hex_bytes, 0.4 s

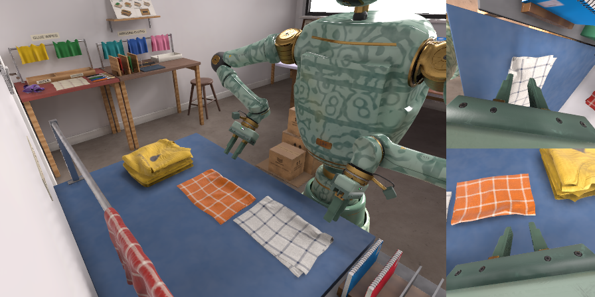R 8 543 902, -56 73 -39, -67 -12 74, 34. L 278 541 542, -43 87 -22, -69 -48 -55, 31. Base. Camera 1376, -2 50 87, 100 4 0

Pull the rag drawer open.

6CAA2972D7B18B6488B0A800800800800800800B87800800800
